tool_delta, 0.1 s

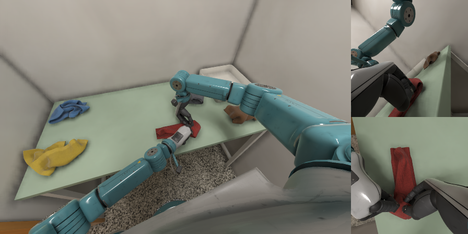R 74 513 356, 59 63 -50, -49 78 40, 6, tips 16 38 123, 21 58 124, 4 60 124. L 72 531 313, 43 74 52, -47 67 -57, 0, tips 21 -44 80, 17 -48 125, 6 -44 75. Base. Head -22 52. Camera 1357, 0 79 61, 100 0 0

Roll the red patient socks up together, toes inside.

R497501491491500500502t500498501i499501500m500500500 Lt500500500i500500500m500500501 B500500500 E501500
